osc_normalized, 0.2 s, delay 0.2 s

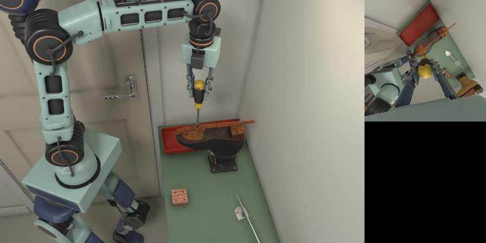R 362 260 1250, 1 0 -100, 100 8 1, 32. Base. Camera 542 -382 1891, -22 61 -76, 94 34 0

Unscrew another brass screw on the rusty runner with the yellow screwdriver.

[-0.033, 0.063, 0.001, 0.010, 0.005, -0.542, 1.00, 0.000, 0.000, 0.000]
